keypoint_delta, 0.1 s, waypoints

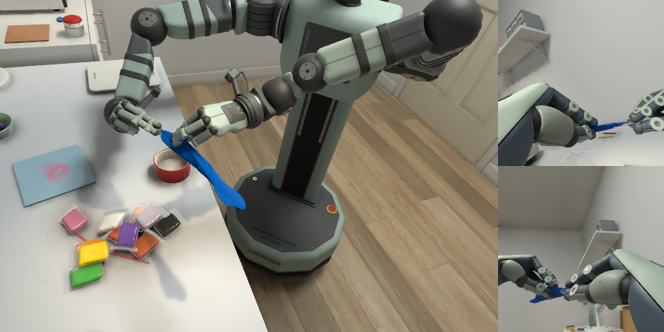R -127 392 471, 81 0 -59, -37 -78 -51, 0, tips 14 34 106, 21 43 106, 7 43 108, -8 37 47. L -78 375 430, -77 60 -21, 29 62 73, 0, tips 8 -31 105, 20 -37 104, 6 -45 106, -8 -36 47. Camera 623, 8 70 71, 99 -11 0

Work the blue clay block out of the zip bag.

R500499503t501522492i497490496m497488493r500500500 L501499498501501500501501500t507471487i496509495m497515491r500501501
